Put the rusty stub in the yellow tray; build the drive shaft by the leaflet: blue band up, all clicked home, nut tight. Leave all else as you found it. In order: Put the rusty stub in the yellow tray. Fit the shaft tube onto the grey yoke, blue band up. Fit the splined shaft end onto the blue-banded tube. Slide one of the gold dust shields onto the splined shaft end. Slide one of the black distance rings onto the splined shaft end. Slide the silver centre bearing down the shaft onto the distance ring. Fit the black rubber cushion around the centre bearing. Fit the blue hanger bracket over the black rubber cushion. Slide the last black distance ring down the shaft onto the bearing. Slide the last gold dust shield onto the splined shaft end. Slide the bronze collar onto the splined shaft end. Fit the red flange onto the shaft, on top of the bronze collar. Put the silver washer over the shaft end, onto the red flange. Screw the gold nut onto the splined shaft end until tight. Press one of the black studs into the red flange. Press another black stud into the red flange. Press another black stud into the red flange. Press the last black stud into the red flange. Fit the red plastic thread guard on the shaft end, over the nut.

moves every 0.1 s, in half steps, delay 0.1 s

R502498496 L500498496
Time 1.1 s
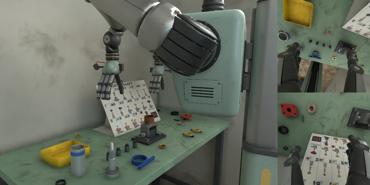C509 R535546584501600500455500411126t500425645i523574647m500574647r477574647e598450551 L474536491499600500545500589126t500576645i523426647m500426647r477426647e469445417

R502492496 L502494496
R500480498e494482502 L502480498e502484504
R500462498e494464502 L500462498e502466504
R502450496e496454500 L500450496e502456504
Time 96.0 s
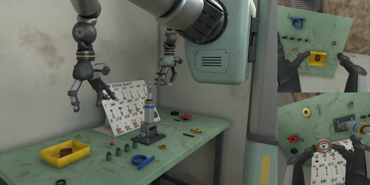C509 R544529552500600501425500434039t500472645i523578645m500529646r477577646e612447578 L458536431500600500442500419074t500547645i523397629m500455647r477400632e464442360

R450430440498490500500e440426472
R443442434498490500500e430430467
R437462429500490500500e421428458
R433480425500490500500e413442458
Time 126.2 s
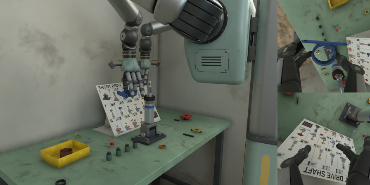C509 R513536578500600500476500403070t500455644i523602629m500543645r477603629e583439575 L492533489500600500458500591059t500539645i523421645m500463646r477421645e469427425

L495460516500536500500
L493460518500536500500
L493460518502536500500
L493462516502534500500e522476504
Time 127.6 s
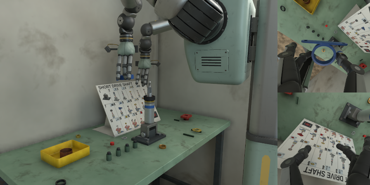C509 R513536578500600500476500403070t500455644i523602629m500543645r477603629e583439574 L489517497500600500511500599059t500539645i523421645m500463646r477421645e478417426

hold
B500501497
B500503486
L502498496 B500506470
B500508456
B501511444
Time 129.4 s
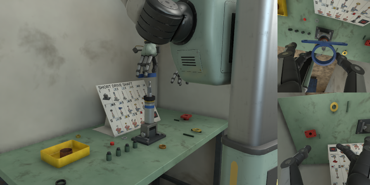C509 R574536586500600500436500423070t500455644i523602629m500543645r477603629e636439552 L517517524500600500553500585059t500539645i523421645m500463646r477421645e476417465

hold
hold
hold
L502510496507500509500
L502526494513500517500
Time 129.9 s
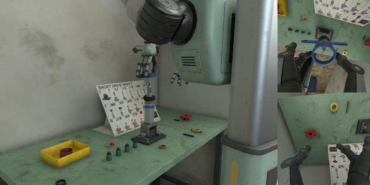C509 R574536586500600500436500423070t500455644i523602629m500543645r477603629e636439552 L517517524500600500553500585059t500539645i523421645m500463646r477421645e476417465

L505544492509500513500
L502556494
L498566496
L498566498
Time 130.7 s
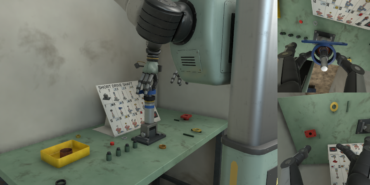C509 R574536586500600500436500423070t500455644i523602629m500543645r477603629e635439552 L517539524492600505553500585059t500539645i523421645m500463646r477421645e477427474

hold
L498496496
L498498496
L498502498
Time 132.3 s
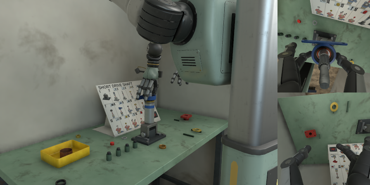C509 R574536586500600500436500423070t500455644i523602629m500543645r477603629e635439552 L517545523491599505554500584059t500539645i523421645m500463646r477421645e478430477

hold
Lt500477495m500535490r500501500
Lt500483498i500497498m500531494r500497498
Lt500500504i500489493m500507503r500489494
Lt500523504i500486492m500485504r500486492
L500500498t500534500i500486492m500466500r500483489
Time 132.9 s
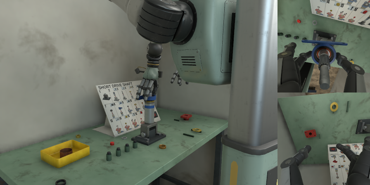C509 R574536586500600500436500423070t500455644i523602629m500543645r477603629e635439552 L517545523491599505554500584060t500540645i523418643m500462648r477418643e478430477

Lt500532497i500487491m500466497r500486490
Lt500521496i500491493m500476496r500489492
Li500495496m500490497r500494495
Lt500503499i500496496
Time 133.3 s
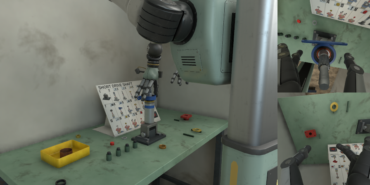C509 R574536586500600500436500423070t500455644i523602629m500543645r477603629e635439552 L517545524491599505554500584123t500571646i523402633m500430648r477400631e479430477

L498496496t500500499i500497497m500501499
L498484498t500496500m500505500
L500468498t500493499m500508500
L500440498t500491500m500510500
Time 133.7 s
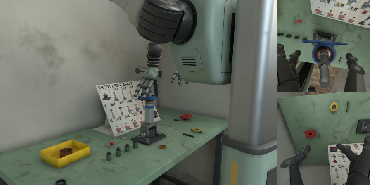C509 R574536586500600500436500423070t500455644i523602629m500543645r477603629e635439552 L517543524491599506554500584124t500572646i523398629m500430647r477400632e478428475

L498416496t500490500m500511500
L498406496t500491500m500511500
L496410494500498500500t500493500m500511500e505452462
L486432479500494498500t500494499m500511500e493462459
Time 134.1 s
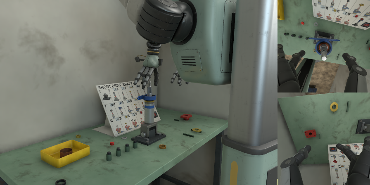C509 R574536586500600500436500423070t500455644i523602629m500543645r477603629e635439552 L517525523491599506554500584100t500561646i523397629m500443647r477400632e478418467

L469454460500490498500t500494499m500511500
L451478436500488498500t500493499m500511495
L438492417500486498500t500492500m500511491
L434506411500484498500t500491500m500511487
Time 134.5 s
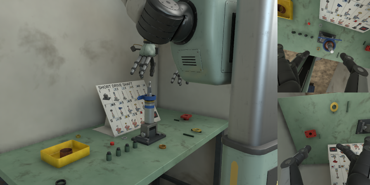C509 R574536586500600500436500423070t500455644i523602629m500543645r477603629e635439552 L511517516492600506548499588082t500555645i523397629m500455646r477400632e471414458

L432520411500484498500t500491498m500510488
L436534415498484498500t500491495m500504493e441520435
L442544420498484498500t500491492m500504496
L442552422498484498500t500491489
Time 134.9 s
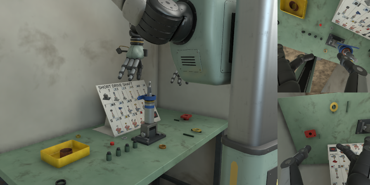C509 R574536586500600500436500423070t500455644i523602629m500543645r477603629e635439552 L496521497493600505537498593060t500546644i523397629m500468632r477400632e456417442

L443558424500484498500t500490488
L443562424500484498500t500491493m500502499e440568441
L445562426500484500500t500495500i500504503m500510496r500499499e442574440
L445562426498484500500t500503501i500500501m500501500r500497497e445584432
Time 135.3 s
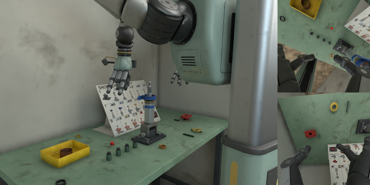C509 R574536586500600500436500423070t500455644i523602629m500543645r477603629e635439552 L483534481495600504526497597046t500533631i523397629m500470631r477400632e443428428

L447562428498484498500t500501498e454586420
L447562428500484498500t500500498m500497502
L447560428500484500500t500495499i500502502m500507498r500499499
L447562428500484500500t500501500i500499499m500499500r500497497e487586399
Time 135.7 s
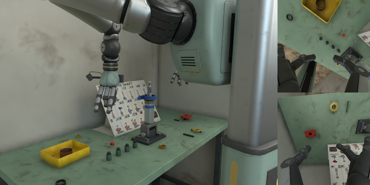C509 R573536586500600500436500423070t500455644i523602629m500543645r477603629e636439552 L471548465496600503514498599043t500533630i523398630m500472630r477401632e433446410

L447562430500484498500t500501500m500499500e500594390
L447562430500484498500t500500499m500495501e514584391
L445562430500484500500e523570399
L445562428498484500500e533556406
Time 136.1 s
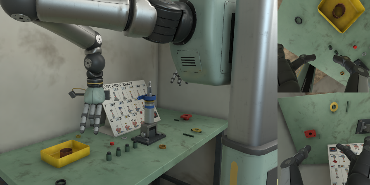C509 R573536586500600500436500423070t500455644i523602629m500543645r477603629e635439552 L459562450498600502502498600042t500532630i523398629m500472630r477402633e433465385

L447560430498484500500e536540418
L445562430500484500500e535528430
L447560430500484500500e532512444
L449556432498484498500e523504460
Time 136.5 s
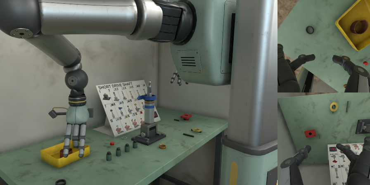C509 R573536586500600500436500423070t500455644i523602629m500543645r477603629e635439552 L445578432499600501488499599042t500531629i523397629m500471630r477402633e443475363

L456548443500486498500e516500475
L471534460500490500500e511500485
L484518477
L493506491
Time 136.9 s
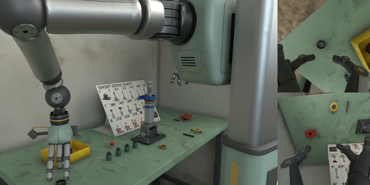C509 R573536586500600500436500423070t500455644i523602629m500543645r477603629e635439552 L437587421500600500480500598042t500531629i523397629m500471630r477402633e446475359

hold
hold
hold
hold
L502498500
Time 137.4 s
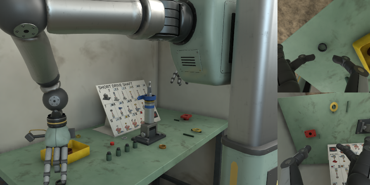C509 R573536586500600500436500423070t500455644i523602629m500543645r477603629e635439552 L435588420500600500479500598042t500531629i523397629m500471630r477402633e446475359

L504498504
L506498504
hold
hold
L500512496
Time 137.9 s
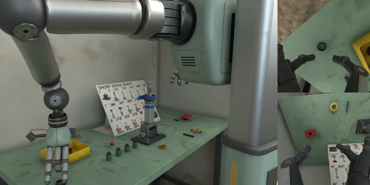C509 R573536586500600500436500423070t500455644i523602629m500543645r477603629e635439552 L436588421500600500479500598042t500531629i523397629m500471630r477402633e445475359

L501530492500498500500
L501546490
L501552488
L501542492
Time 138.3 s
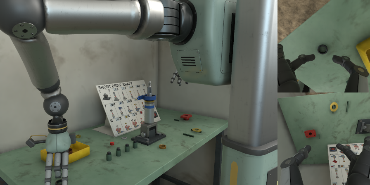C509 R573536586500600500436500423070t500455644i523602629m500543645r477603629e635439552 L436594420500600500479500598042t500531629i523397629m500471630r477402633e444476362

L502528496
L502512498
L502502500
hold
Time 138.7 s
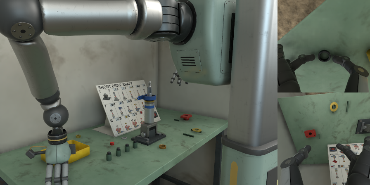C509 R573536586500600500436500423070t500455644i523602629m500543645r477603629e635439552 L436601419500600500479500598042t500531629i523397629m500471630r477402633e442476365

Lt500496500m500501501r500496496
Lt500493500m500505501
Lm500505500
Lm500505500
Lt500497500m500506500
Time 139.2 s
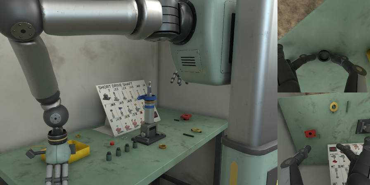C509 R573536586500600500436500423070t500455644i523602629m500543645r477603629e635439552 L436601419500600500479500598035t500526629i523397629m500474631r477402633e442476365

Lm500505500
Lt500498500m500505500
Lt500502499m500501499
Lt500500499i500502502m500504498r500497497
Lt500499498i500504504m500505497r500499499
Lt500497499i500506505m500506498r500501500
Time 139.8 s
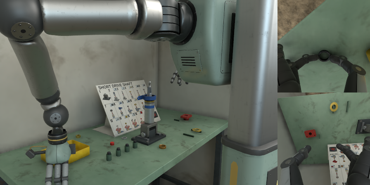C509 R573536586500600500436500423070t500455644i523602629m500543645r477603629e635439552 L436601419500600500479500598027t500525629i523398629m500480630r477402634e442476365

Li500506505r500501501
Lt500496498i500506505m500506498r500501501
Lt500495498i500506505m500507497r500501501
Lt500494498i500507505m500508497r500503502
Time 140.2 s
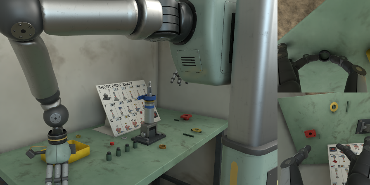C509 R573536586500600500436500423070t500455644i523602629m500543645r477603629e635439552 L436601419500600500479500598027t500525629i523404634m500480630r477405636e442476365

L502498498i500505504m500509497r500504503
L502486500
L504472504i500505503r500504503
L515456517500498500500
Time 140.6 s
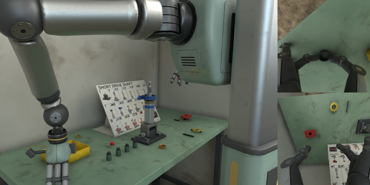C509 R573536586500600500436500423070t500455644i523602629m500543645r477603629e635439552 L436600419500600500479500598027t500525629i523408638m500480631r477408638e442476365

L530440534500494500500
L542434551500494500500i500504502m500509496
L550434562500494500500i500505503
L555436568498492500500
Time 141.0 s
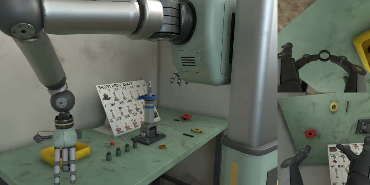C509 R573536586500600500436500423070t500455644i523602629m500543645r477603629e635439552 L441589426500600501476499597026t500525629i523413641m500480631r477411640e443475364

L555440570498492500500i500505502r500501500
L555442568500494500500
L555440570500492500500
L557440568500492500500i500503501r500504502
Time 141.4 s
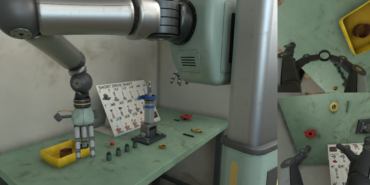C509 R573536586500600500436500423070t500455644i523602629m500543645r477603629e635439552 L453575442499600500470499596026t500525629i523419644m500481631r477412641e436474376

L555442568500492500500r500506503
L555442570498492498500e478470607
L557440570498494498500r500505503e484446613
L555442568500494500500r500505502e498424614
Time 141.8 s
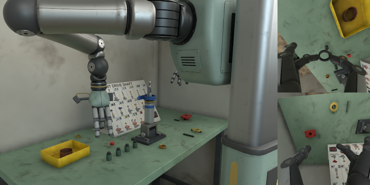C509 R573536586500600500436500423070t500455644i523602629m500543645r477603629e635439552 L465562457500600500464500593026t500525629i523421644m500481631r477417643e430470397

L553442568500492500500e510412609
L555440568500492500500e520424606
L555442568500492500500e529426596
L553442568500492498500e536434585
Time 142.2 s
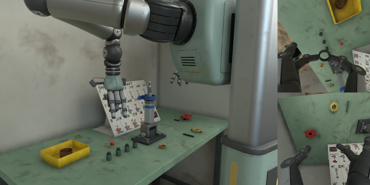C509 R573536586500600500436500423070t500455644i523602629m500543645r477603629e635439552 L477549473499600500459499591026t500525629i523422645m500481631r477422645e432453422

L553440570500494498500e538446577
L555440568500494500500e541452573
L553442568500492500500e553438568
L553442570500492500500e558440562
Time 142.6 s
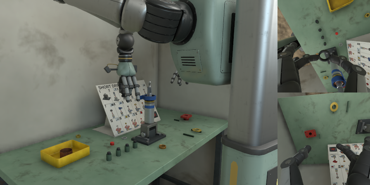C509 R574536586500600500436500423070t500455644i523602629m500543645r477603629e635439552 L489537488499600500454500589026t500525629i523422645m500481631r477422645e441439439

L553440570500492500500e556456558
L555442570500494498500e554468556
L555444570502494498500e556472554
L555450572502492500500e564472557
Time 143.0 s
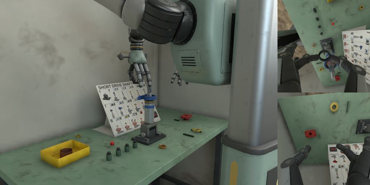C509 R574536586500600500436500423070t500455644i523602629m500543645r477603629e635439552 L502524504500600499449500586026t500525629i523422645m500481631r477422645e454428452

L555462570500492500500e574466552
L551484564500494500500e571478549
L540506551502494500500e551502546
L524520530e526514534
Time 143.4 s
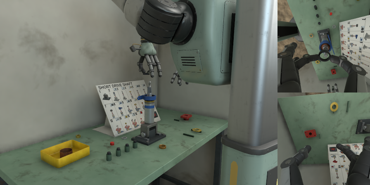C509 R574536586500600500436500423070t500455644i523602629m500543645r477603629e636439552 L515517521499600499444500583026t500525629i523422645m500481631r477422645e471422466

L507522511
hold
L498502496
hold
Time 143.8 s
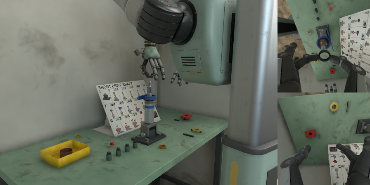C509 R573536586500600500436500423070t500455644i523602629m500543645r477603629e635439552 L517520524500600500443500582026t500525629i523422645m500481631r477422645e472424468

hold
hold
hold
L498500494
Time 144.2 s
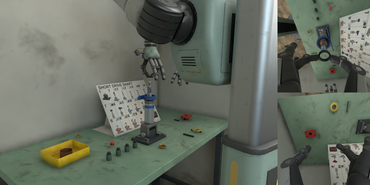C509 R574536586500600500436500423070t500455644i523602629m500543645r477603629e636439552 L517520524500600500443500583026t500525629i523422645m500481631r477422645e472424468

L496500494
hold
L498498496
hold
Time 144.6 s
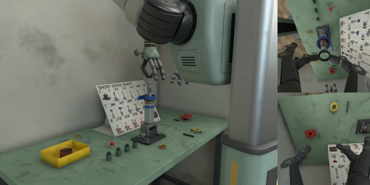C509 R574536586500600500436500423070t500455644i523602629m500543645r477603629e635439552 L517520524500600500443500582026t500525629i523422645m500481631r477422645e472424468

hold
L500516494
L503538492500500498500
L502558494
L500568496
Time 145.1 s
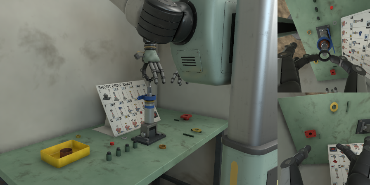C509 R574536586500600500436500423070t500455644i523602629m500543645r477603629e635439552 L517528523500600500443500582026t500525629i523422645m500481631r477422645e470429470

L500562498502500500500
L500546498
L500522496
hold
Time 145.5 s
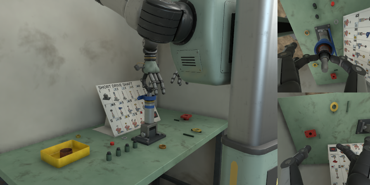C509 R574536586500600500436500423070t500455644i523602629m500543645r477603629e636439552 L517538524500600501443500582026t500525629i523422645m500481631r477422645e470434473

hold
hold
L498502498
L496506498
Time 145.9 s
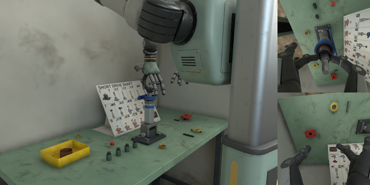C509 R574536586500600500436500423070t500455644i523602629m500543645r477603629e636439552 L517539523500600501443499582026t500525629i523422645m500481631r477422645e469435473

L498508498
hold
L500502496
L500504496
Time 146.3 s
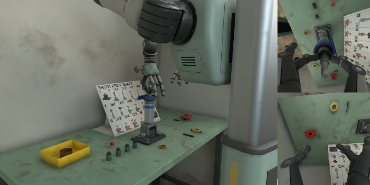C509 R574536586500600500436500423070t500455644i523602629m500543645r477603629e635439552 L517540523500600501443499582026t500525629i523422645m500481631r477422645e469436474

L500508496
L498510498
L498510498
L500510496
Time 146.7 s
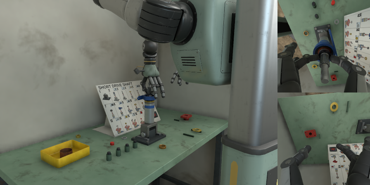C509 R574536586500600500436500423070t500455644i523602629m500543645r477603629e636439552 L517542524500600501443500582026t500525629i523422645m500481631r477422645e469437474

L500506496
hold
hold
R503512486500498500500 Lt500496498m500507497
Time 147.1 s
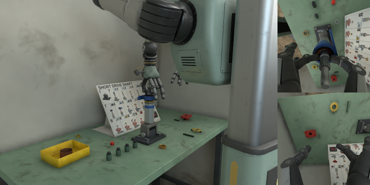C509 R574536586500600500436500423070t500455644i523602629m500543645r477603629e636439552 L517544523500600501443500582026t500525629i523422645m500481631r477422645e469438475

R508528477500496500500t500502498m500499498 L500496498t500498499m500502499
R515550463500494500500t500505493m500495493e519540509 L500484498t500501500m500499500e504488496
R520566449500490500500e525550510 L498464498e503476490
R522578441500488500500t500504493m500496494e525554510 L498438496t500502500m500499500e501464480
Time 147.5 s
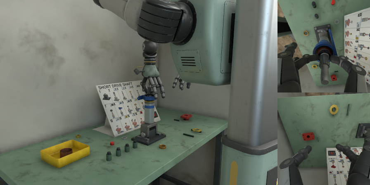C509 R576545580500600500439500421063t500458641i523602629m500539642r477603629e638443553 L517541524500600501443499583027t500525629i523422645m500480631r477422645e470437475

R520580439502488500500t500502500i500499501m500498501r500498502e523558508 L500416496i500492496m500497500r500492496e504454474
R521582437500488500500t500499501i500501500m500500499r500500501e522562508 L498414496t500504500i500487493m500494500r500486492e506456474
R523584435500488500500t500501500e520562505 L494424496500502500500t500504500i500486492m500493500r500486492e506462476
R523584437500488500500t500500502i500497502m500496498r500498502e518564503 L479452488500506500500t500503500i500487491r500487491e492476475
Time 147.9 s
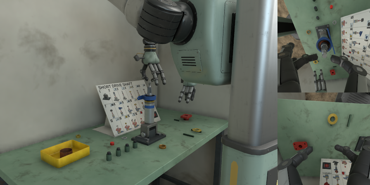C509 R581565565500600500447500415058t500461638i523603628m500537639r477603629e645459554 L517523523500600501444499583035t500528629i523411639m500475631r477411639e470426468

R523584437500488500500t500499500i500499501m500500499r500499500e514564501 L457478479498512500500i500489492r500490493e476488470
R520578441500488500500t500500498i500502498r500502498 L434504467498518500500i500492494r500492494e461500463
R518574445500490500500t500500498i500504496 L415520460500522500500e447506452
R513552459502492500500t500500498i500503497e504538498 L409530455500524500500i500496497r500496497e444512448
